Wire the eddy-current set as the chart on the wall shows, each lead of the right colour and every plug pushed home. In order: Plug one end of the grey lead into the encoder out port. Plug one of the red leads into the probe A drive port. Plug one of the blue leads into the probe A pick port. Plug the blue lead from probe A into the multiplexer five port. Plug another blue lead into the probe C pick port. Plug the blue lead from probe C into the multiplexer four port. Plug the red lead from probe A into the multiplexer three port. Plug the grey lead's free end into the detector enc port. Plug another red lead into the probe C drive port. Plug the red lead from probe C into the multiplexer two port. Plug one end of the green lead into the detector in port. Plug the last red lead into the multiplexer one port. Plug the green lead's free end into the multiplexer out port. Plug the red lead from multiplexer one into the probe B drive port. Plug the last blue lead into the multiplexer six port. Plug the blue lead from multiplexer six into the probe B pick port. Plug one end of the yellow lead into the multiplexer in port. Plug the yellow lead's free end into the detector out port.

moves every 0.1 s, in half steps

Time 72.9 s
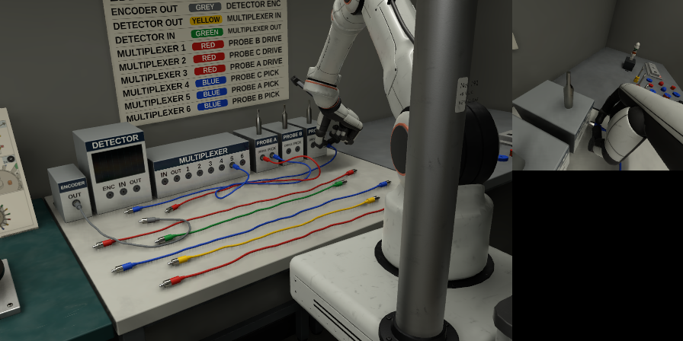C520 R549607601478593530581500559000t525552655i526579657m509563590r486561580l469559572e552492473

R493494505m500501499
hold
hold
R491494506
R490494508
R489494509
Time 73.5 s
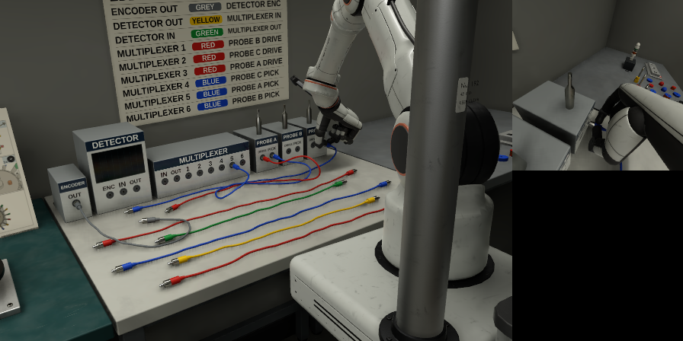C520 R548607602478593530581500559000t524552655i526578657m509564589r486561580l469559572e551493473

R487494510
R487494512
hold
R490494506
R490494506
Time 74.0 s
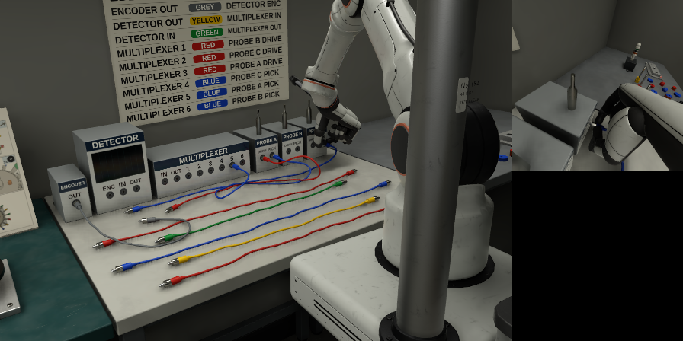C520 R548607603478593530581500559000t523553654i526579657m509564589r486561580l469559572e551493474

hold
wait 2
Rt504514493i503486492
R496494500t502505498i501495498
Rt500499500i500501500
R497494497t500498500
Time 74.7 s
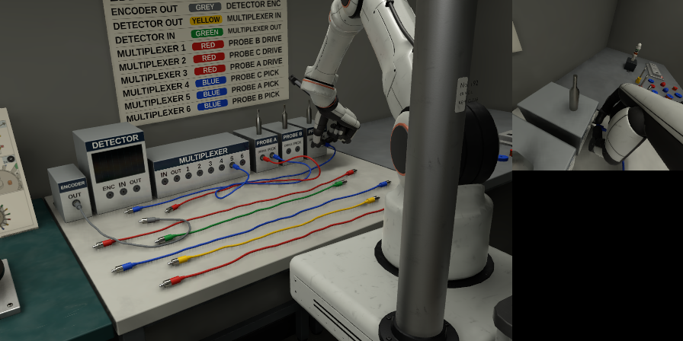C520 R547607603478593530581500559000t524552655i526579657m509564589r486561580l469559572e551493474

R498490496t500498500i500502500
R501484491t500497500i500502500
R503468475t500494500i499507500m500499503r500499502l500499502
R498456458t501493500i499509499m500499508r500498506l501496504
R474460437t501496500i499507499m500499508r500498505l501498507
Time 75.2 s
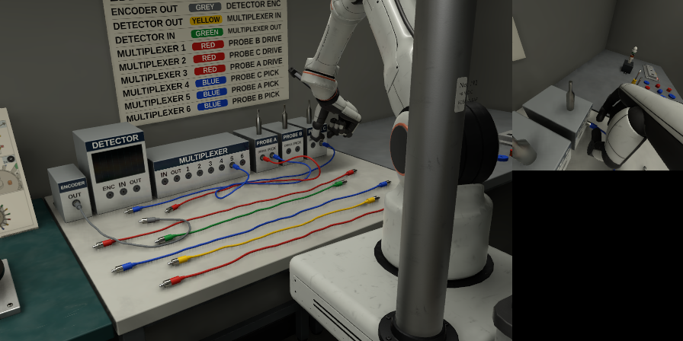C520 R546599597478592531581500559009t524545654i525588657m509563594r486559584l469556575e551487469

R448476424498502501500m499500509r500498510l501499505
R432490422m499499508r500499507l501500503
R425496422m500498506r500499506l500500502
R425498422500500500500i500499500m500499505r500500503l500500502
R424498425501502502500l500500502
